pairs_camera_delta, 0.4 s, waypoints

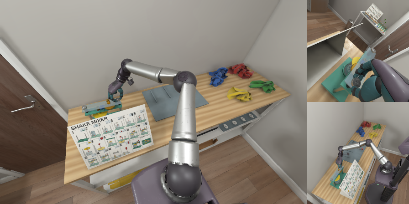R -233 -20 823, 2 65 76, -88 38 -30, 20, tips 15 31 124, 24 65 125, 6 67 125, -10 40 63, -21 39 57. Base. Camera 833, 0 -66 -75

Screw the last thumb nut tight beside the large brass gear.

position x=+1 y=-2 z=-2 rotation rx=+0.0 ry=+37.0 rz=+44.0 grip=-15 thumb thumb_x=+1 thumb_y=+12 thumb_z=-4 index index_x=-1 index_y=-7 index_z=-2 middle middle_x=+0 middle_y=-7 middle_z=-3 ring ring_x=+0 ring_y=+0 ring_z=-5 little little_x=+1 little_y=+0 little_z=-3 | base forward=+0 left=+0 turn_left=+0.0
